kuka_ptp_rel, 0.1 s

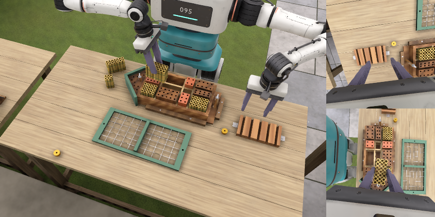R joints 104 43 -85 134 -76 78 9, 305 -69 186, 4 26 -96, 99 -12 1, 43. L joints 107 80 -99 121 97 -95 -139, 360 360 143, 0 -1 -100, 0 -100 1, 75. Torso joints 390. Base. Camera 1034 201 1029, -53 -17 -83, -32 95 1

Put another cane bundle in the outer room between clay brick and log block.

R: PTP_REL {A1 0.23, A2 -3.94, A3 -0.61, A4 0.71, A5 -1.02, A6 -1.42, A7 2.89}
R: GRIP(32.2)
L: PTP_REL {A1 0.04, A2 -0.04, A3 0.02, A4 0.02, A5 0.03, A6 -0.05, A7 0.06}
